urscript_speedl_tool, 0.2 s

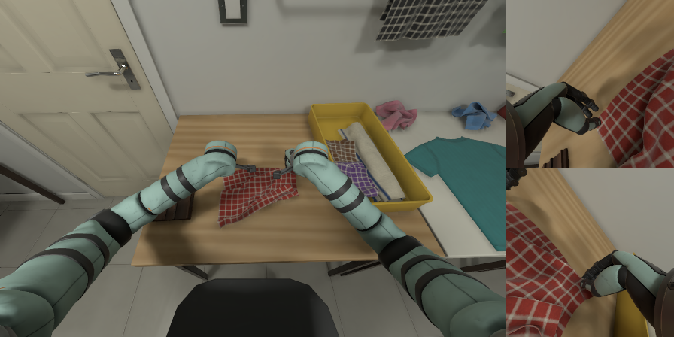R 124 507 371, 5 100 4, -7 -3 100, 0, tips 15 38 103, 18 47 105, 4 42 103. L -83 513 373, -2 100 0, 15 1 -99, 9, tips 11 -28 104, 20 -50 106, 2 -50 106. Base. Head 0 46. Camera 550, 0 81 59, 100 0 0

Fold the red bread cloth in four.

speedl(in_tool([0.000, 0.000, 0.000, 0.00, 0.00, 0.00]), a=5) # right
rq_move(255) # right
set_thumb([0.000, 0.000, 0.000]) # right
set_index([0.000, 0.000, 0.000]) # right
set_middle([0.000, 0.000, 0.000]) # right
speedl(in_tool([0.006, 0.009, 0.016, 0.02, -0.03, -0.24]), a=5) # left
rq_move(206) # left
set_thumb([0.005, 0.004, 0.006]) # left
set_index([-0.003, -0.006, 0.001]) # left
set_middle([0.002, -0.010, -0.001]) # left
set_base([0.000, 0.000, 0.00])
set_head([0.00, 0.00])
